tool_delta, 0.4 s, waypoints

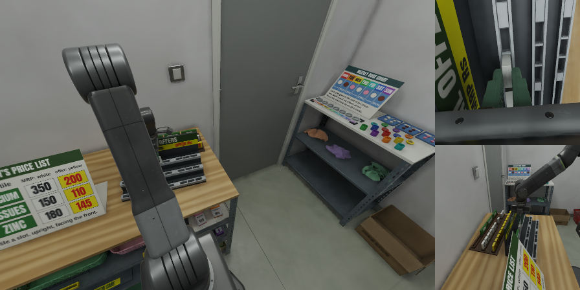R -296 605 598, 0 100 -1, 29 -1 -96, 11. Base. Camera 733, 0 66 75, 100 0 0

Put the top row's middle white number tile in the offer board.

R500500499500500500515 B500500500
